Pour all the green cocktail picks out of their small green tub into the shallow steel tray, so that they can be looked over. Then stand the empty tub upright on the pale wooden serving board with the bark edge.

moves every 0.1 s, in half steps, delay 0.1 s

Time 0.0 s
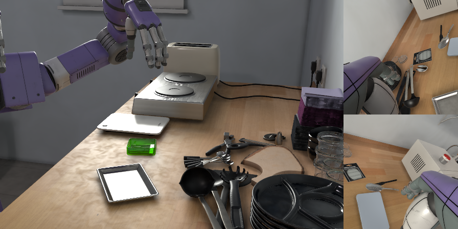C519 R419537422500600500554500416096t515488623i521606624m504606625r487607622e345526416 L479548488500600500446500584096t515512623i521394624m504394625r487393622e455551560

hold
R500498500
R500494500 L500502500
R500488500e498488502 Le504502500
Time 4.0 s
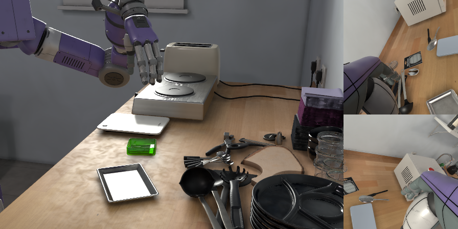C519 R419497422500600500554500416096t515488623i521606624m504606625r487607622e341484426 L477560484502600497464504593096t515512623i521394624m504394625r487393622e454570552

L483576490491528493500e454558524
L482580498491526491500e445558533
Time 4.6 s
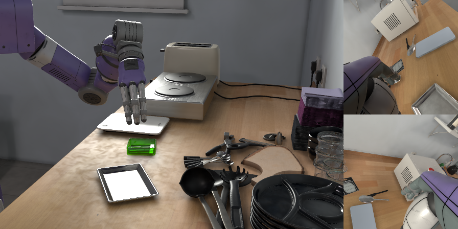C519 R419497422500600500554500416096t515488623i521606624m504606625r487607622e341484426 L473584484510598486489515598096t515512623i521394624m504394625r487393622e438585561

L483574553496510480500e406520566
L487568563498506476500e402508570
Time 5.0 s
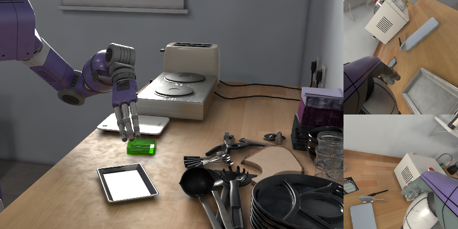C519 R419497422500600500554500416096t515488623i521606624m504606625r487607622e341484426 L470600498527595482499519598096t515512623i521394624m504394625r487393622e413589578

L491538584508500473500e409472558
L491530582512500473500e417466551
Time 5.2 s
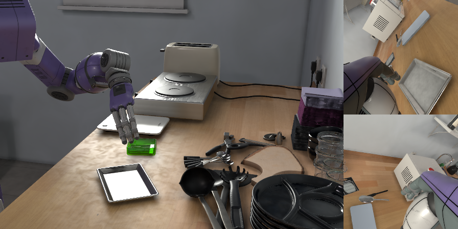C519 R419497422500600500554500416096t515488623i521606624m504606625r487607622e341484426 L469603504534593484500517599096t515512623i521394624m504394625r487393622e408588581

L493520578514498475500e424462546
L494510572514498477500e435460537
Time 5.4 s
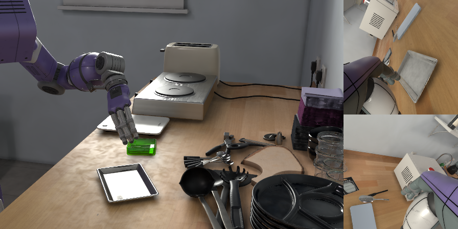C519 R419497422500600500554500416096t515488623i521606624m504606625r487607622e341484426 L469606515545589489501511599096t515512623i521394624m504394625r487393622e395582589

L494506564514500479500e445462529
L496502552514500483500e458466522
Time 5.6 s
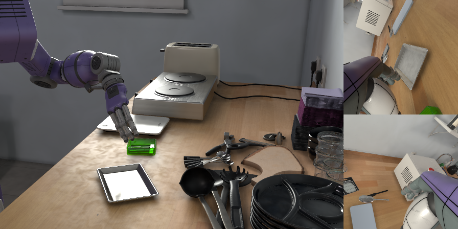C519 R419497422500600500554500416096t515488623i521606624m504606625r487607622e341484426 L468607521550586493502507600096t515512623i521394624m504394625r487393622e391580591

L497498540511500487500e469474515
L498498526507500493500e479482510
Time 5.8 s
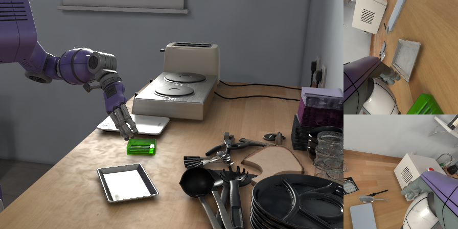C519 R419497422500600500554500416096t515488623i521606624m504606625r487607622e341484426 L468606527556583497502502600096t515512623i521394624m504394625r487393622e385575594

L499500514504500496500
hold
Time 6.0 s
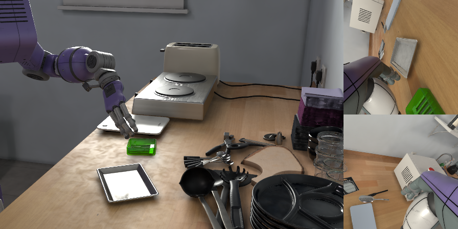C519 R419497422500600500554500416096t515488623i521606624m504606625r487607622e341484426 L468606529557582499502500600096t515512623i521394624m504394625r487393622e384574594

hold
hold
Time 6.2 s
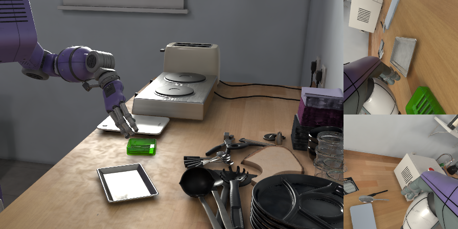C519 R419497422500600500554500416096t515488623i521606624m504606625r487607622e341484426 L468606529558582499502500600096t515512623i521394624m504394625r487393622e384574595

L504508498t500499500r500501500
L506518499t500498501i500502501m500503500r500503500
L512532499t500492502i500505502m500504500
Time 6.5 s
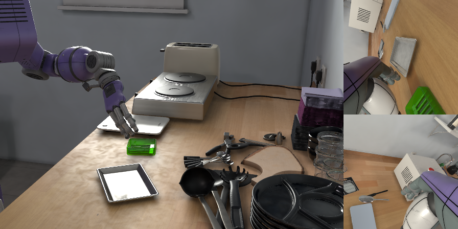C519 R419497422500600500554500416096t515488623i521606624m504606625r487607622e341484426 L468607529557582499502500600096t515512623i521394624m504394625r487393622e384574594

L518542502t500497501i500502501m500502500r500502500
L520550502i500502500m500502500r500502500
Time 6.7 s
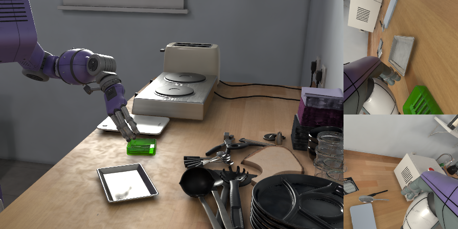C519 R419497422500600500554500416096t515488623i521606624m504606625r487607622e341484426 L470611529557582499502500600095t515507624i521398625m504397625r488396622e385576593

L518548500t500501500m500502500r500502500
L514536499t500496501r500502500
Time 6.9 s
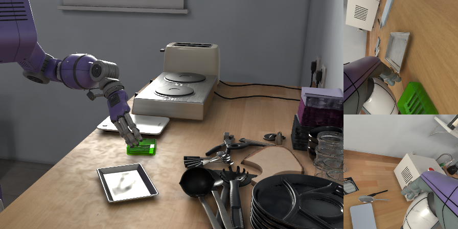C519 R419497422500600500554500416096t515488623i521606624m504606625r487607622e341484426 L472616529557582499502500600095t515508624i521399625m504397625r488397622e386578592

L510524501t500499500i500501500
Li500501500
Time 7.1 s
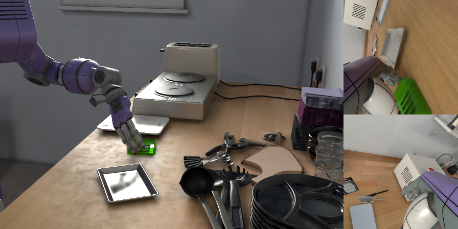C519 R419497422500600500554500416096t515488623i521606624m504606625r487607622e341484426 L473619529557582499502500600093t515507625i521399625m504399625r488398622e386579592

hold
hold
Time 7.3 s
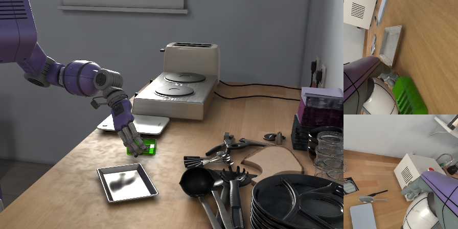C519 R419497422500600500554500416096t515488623i521606624m504606625r487607622e341484426 L474621529557582499502500600092t515506625i521400625m504399625r488399622e387579591

L500500500
Lt500497500i500504500m500503500r500503500
Lt500492500i500509500m500508500r500508500
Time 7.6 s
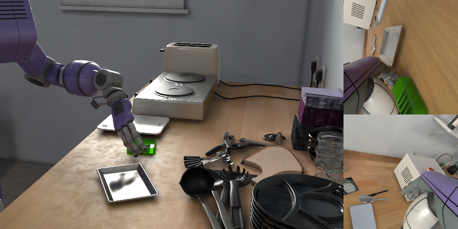C519 R419497422500600500554500416096t515488623i521606624m504606625r487607622e341484426 L474621529557582499502500600092t515507624i521400625m504399625r488399622e387579591

Lt500488500i500512500m500512500r500512500
Li500505500m500510500r500505500
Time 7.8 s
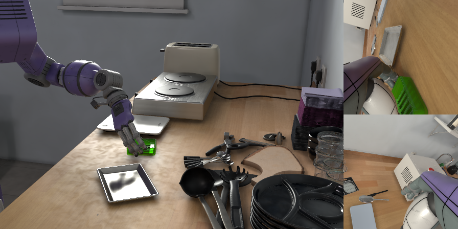C519 R419497422500600500554500416096t515488623i521606624m504606625r487607622e341484426 L474621529557582499502500600076t515499625i521409625m504407625r488407622e387579591

Lt500496500i500504500m500505500r500505500
Lm500499500r500506500
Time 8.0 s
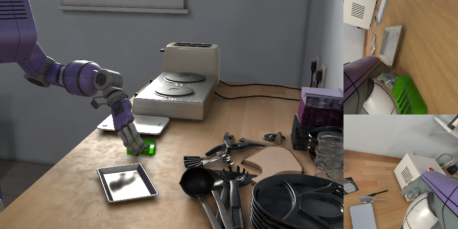C519 R419497422500600500554500416096t515488623i521606624m504606625r487607622e341484426 L474621529557582499502500600072t516497624i521410625m504410625r488409622e387579591

Lt500493500i500506500m500501500
Lt500488501i500507501m500502500
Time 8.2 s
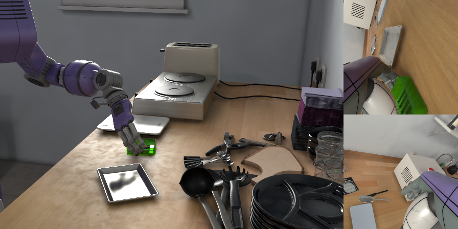C519 R419497422500600500554500416096t515488623i521606624m504606625r487607622e341484426 L474621529557582499502500600072t516497624i521410625m504409625r488414622e387579591

hold
Lt500487500i500509500m500504500r500502500
Lt500488500
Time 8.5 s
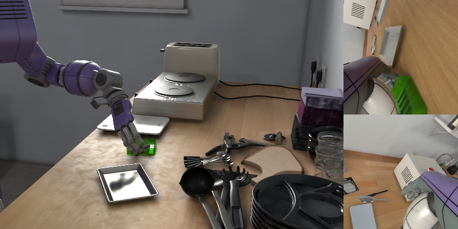C519 R419497422500600500554500416096t515488623i521606624m504606625r487607622e341484426 L474621529557582499502500600071t515496625i521411625m504410625r488416622e387579591

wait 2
L500490500
L498480498
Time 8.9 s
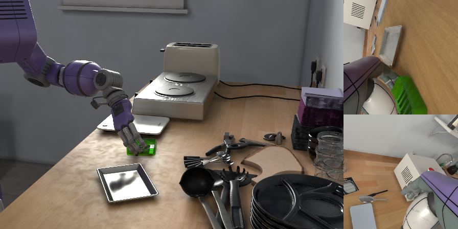C519 R419497422500600500554500416096t515488623i521606624m504606625r487607622e341484426 L474621529557582499502500600071t515496625i521411625m504410625r488416622e387579591

L495466490500498504500
L492458477499496510500
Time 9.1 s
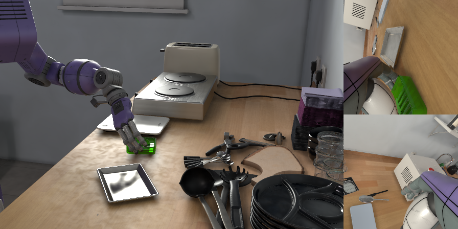C519 R419497422500600500554500416096t515488623i521606624m504606625r487607622e341484426 L474619529557582499502500600071t515496625i521411625m504410625r488416622e387578592

L484462454499494516500
L476468432500490524500
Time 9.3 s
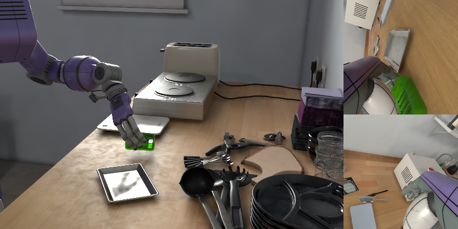C519 R419497422500600500554500416096t515488623i521606624m504606625r487607622e341484426 L473614527555584500501500600071t515496625i521411625m504410625r488416622e389578592

L469476417499486530500
L468480409497484534500e583526467
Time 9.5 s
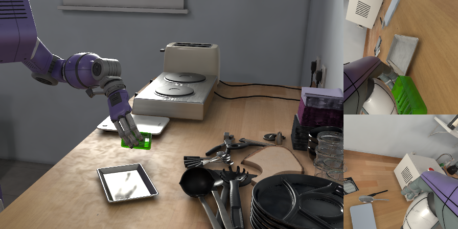C519 R419497422500600500554500416096t515488623i521606624m504606625r487607622e341484426 L470611520548588501498500600071t515496625i521411625m504410625r488416622e395578592

L468484407495484534500
L468486407495484534500
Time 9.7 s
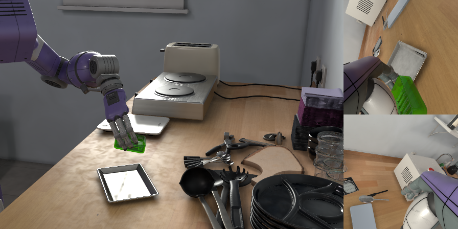C519 R419497422500600500554500416096t515488623i521606624m504606625r487607622e341484426 L465609508534594503490500600071t515496625i521411625m504410625r488416622e408582586

L468486407495484536500
L470486409493486536500
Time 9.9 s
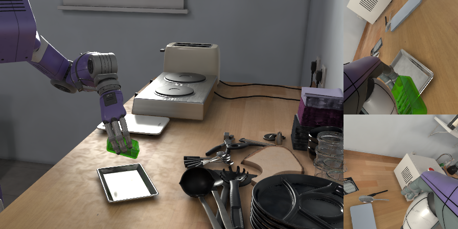C519 R419497422500600500554500416096t515488623i521606624m504606625r487607622e341484426 L461608499522597504485500599071t515496625i521411625m504410625r488416622e418583581

L472486407491486535500
L474488411491484533500
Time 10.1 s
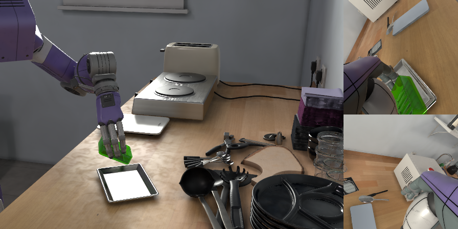C519 R419497422500600500554500416096t515488623i521606624m504606625r487607622e341484426 L458606489509600502479500598071t515496625i521411625m504410625r488416622e427584574

L475490420491484531500
L476490426489486529500
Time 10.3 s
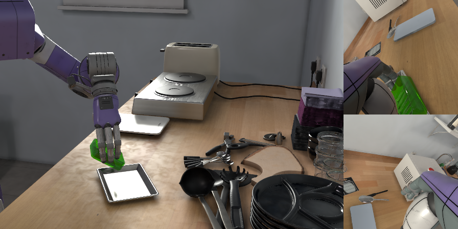C519 R419497422500600500554500416096t515488623i521606624m504606625r487607622e341484426 L455606482501600501475499597071t515496625i521411625m504410625r488416622e430584571

L483492444492490521500
L489496463495494514500t502488500i499509500
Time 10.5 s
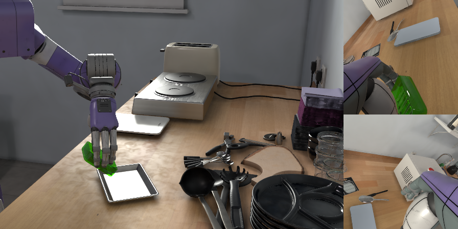C519 R419497422500600500554500416096t515488623i521606624m504606625r487607622e341484426 L452604472488599497469499595071t515496625i521411625m504410625r488416622e436585563

L496498482
hold
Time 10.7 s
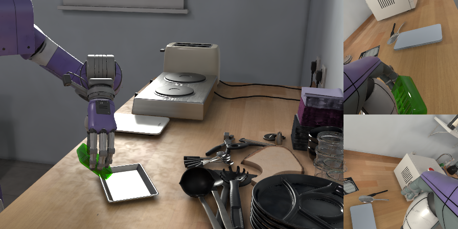C519 R419497422500600500554500416096t515488623i521606624m504606625r487607622e341484426 L451604469484599496468499595071t516496625i521411625m504410625r488416622e437586561

L500500500498500500500
hold
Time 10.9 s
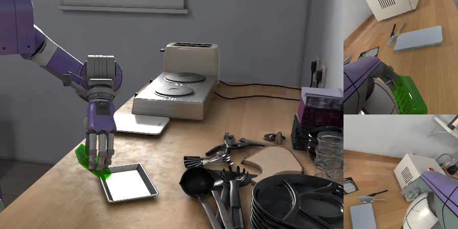C519 R419497422500600500554500416096t515488623i521606624m504606625r487607622e341484426 L451604469484599495468499595071t516496625i521411625m504410625r488416622e437586561

L500500500498500502500
L502498502497500506500t499488500e494508497
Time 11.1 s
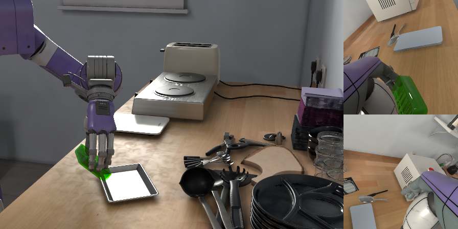C519 R419497422500600500554500416096t515488623i521606624m504606625r487607622e341484426 L451604469484599495468500595071t516496625i521411625m504410625r488416622e437586561

L506498503497500510500
L510500503494500520500
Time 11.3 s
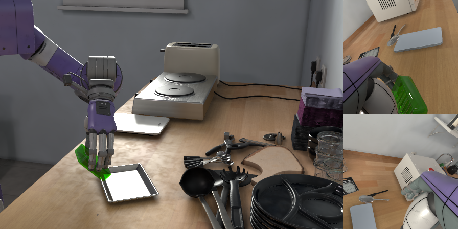C519 R419497422500600500554500416096t515488623i521606624m504606625r487607622e341484426 L451604469481598494468500595071t516496625i521411625m504410625r488416622e436587561

L514500505490500527500
L518500506487500533500
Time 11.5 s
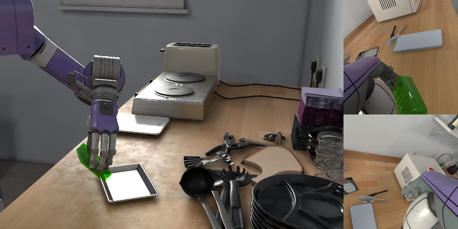C519 R419497422500600500554500416096t515488623i521606624m504606625r487607622e341484426 L452604469476597492468500595071t515496625i521411625m504410625r488416622e436587561

L520500506489500535500
L519502508489500537500
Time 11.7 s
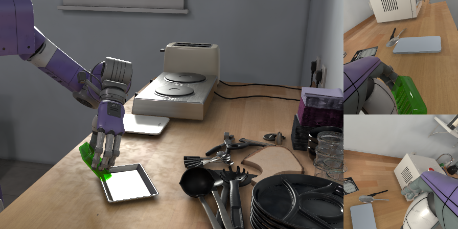C519 R419497422500600500554500416096t515488623i521606624m504606625r487607622e341484426 L453604469465593488468500595071t515496625i521411625m504410625r488416622e435588561

L519504508487500537500
L521504508487500537500
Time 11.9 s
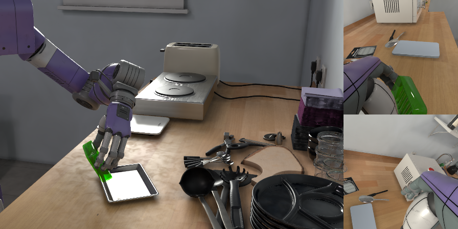C519 R419497422500600500554500416096t515488623i521606624m504606625r487607622e341484426 L454604470453587484468500595071t515496625i521411625m504410625r488416622e434589560

L522506506489500535500
L520508506489500535500
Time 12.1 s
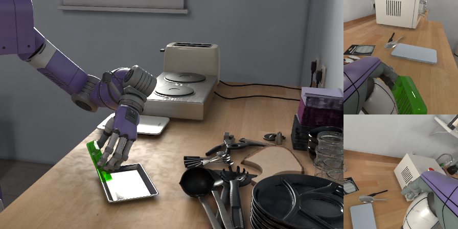C519 R419497422500600500554500416096t515488623i521606624m504606625r487607622e341484426 L457604471439576479468500595071t515496625i521411625m504410625r488416622e434590557

L520508506489500535500
L519506508489498533500
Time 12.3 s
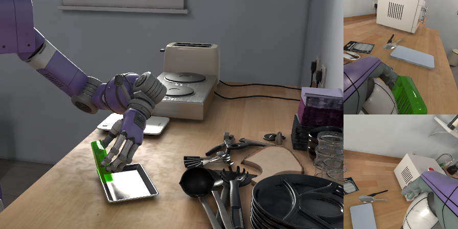C519 R419497422500600500554500416096t515488623i521606624m504606625r487607622e341484426 L458604471432569477468500595071t515496625i521411625m504410625r488416622e434591556

L517506508489498531500
L516506505490500527500
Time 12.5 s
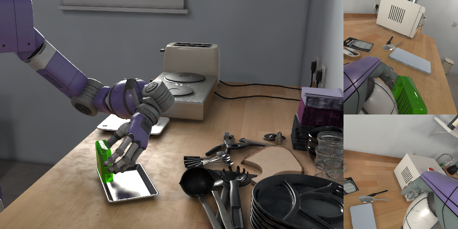C519 R419497422500600500554500416096t515488623i521606624m504606625r487607622e341484426 L460604472422557473467500594071t515496625i521411625m504410625r488416622e435592553

L516506505492500527500
L516504505492500527500
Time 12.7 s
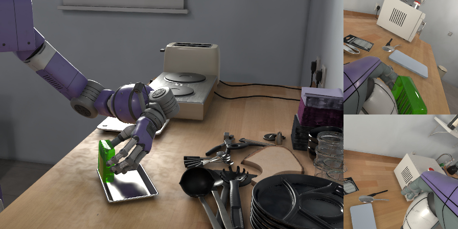C519 R419497422500600500554500416096t515488623i521606624m504606625r487607622e341484426 L461605472418550471467500595071t515496625i521411625m504410625r488416622e435593552

L514504505492500527500
L512506503492500525500
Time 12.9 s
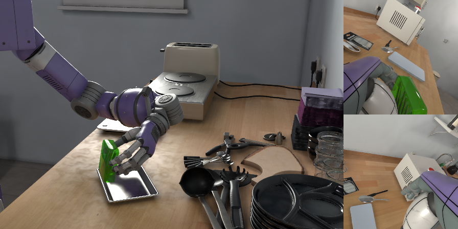C519 R419497422500600500554500416096t515488623i521606624m504606625r487607622e341484426 L463605473412538470467500595071t515496625i521411625m504410625r488416622e436593548

L512506503492500523500
L510506503494500518500
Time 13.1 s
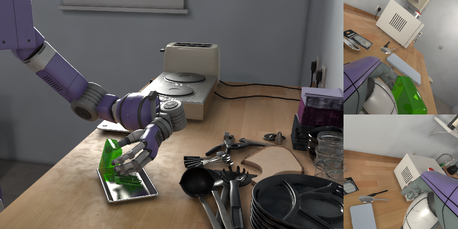C519 R419497422500600500554500416096t515488623i521606624m504606625r487607622e341484426 L464605473409528469467500594071t515496625i521411625m504410625r488416622e436594546

L506504503497500512500
hold
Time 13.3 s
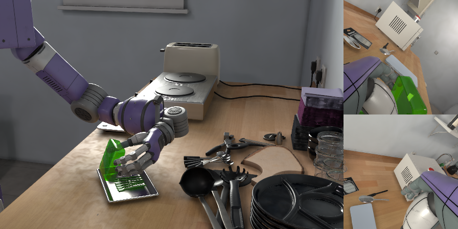C519 R419497422500600500554500416096t515488623i521606624m504606625r487607622e341484426 L465605474408522468467500595071t515496625i521411625m504410625r488416622e437594545

hold
L504490500501500494500
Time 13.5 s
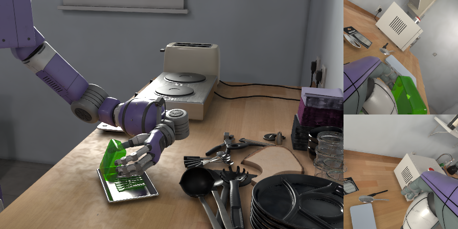C519 R419497422500600500554500416096t515488623i521606624m504606625r487607622e341484426 L465605474408521468467500595071t515496625i521411625m504410625r488416622e437594545

L508480503503498488500
L512464505508496479500
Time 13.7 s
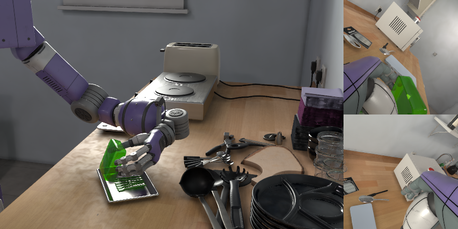C519 R419497422500600500554500416096t515488623i521606624m504606625r487607622e341484426 L466604474408524468467500594071t515496625i521411625m504410625r488416622e437593546

L513454507510496473500
L517442508513496467500
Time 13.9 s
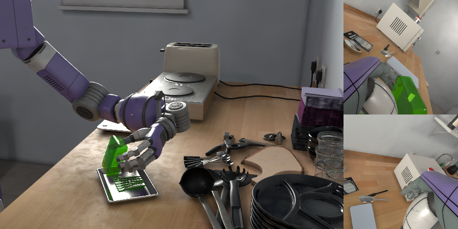C519 R419497422500600500554500416096t515488623i521606624m504606625r487607622e341484426 L467600474411532468466500594071t515496625i521411625m504410625r488416622e439591549

L517442508513496465500
L521442508513494463500
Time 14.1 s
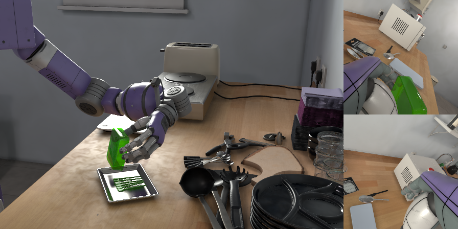C519 R419497422500600500554500416096t515488623i521606624m504606625r487607622e341484426 L469595475416544468464500593071t515496625i521411625m504410625r488416622e441587552

L525448510513494463500
L535458513515494465500
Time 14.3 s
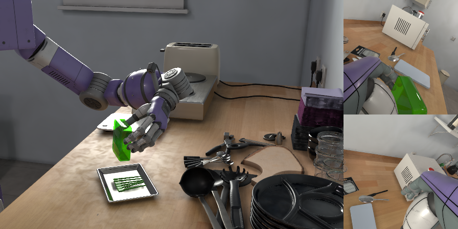C519 R419497422500600500554500416096t515488623i521606624m504606625r487607622e341484426 L471591476422554469463500593071t515496625i521411625m504410625r488416622e442585554

L547470516515494465500
L559482519515492465500
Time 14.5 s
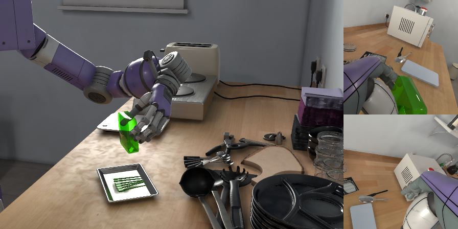C519 R419497422500600500554500416096t515488623i521606624m504606625r487607622e341484426 L476586478433568471460500592071t515496625i521411625m504410625r488416622e446579557

L566490522515492463500
L570494522517494463500
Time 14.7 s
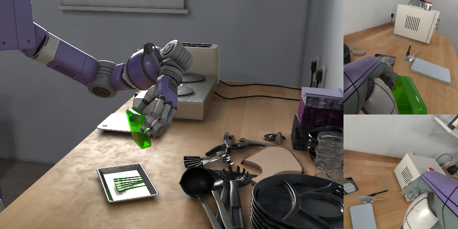C519 R419497422500600500554500416096t515488623i521606624m504606625r487607622e341484426 L481585479440575473458500591071t515496625i521411625m504410625r488416622e447577557

L570496522519494464500
L571498520519492464500t502488500
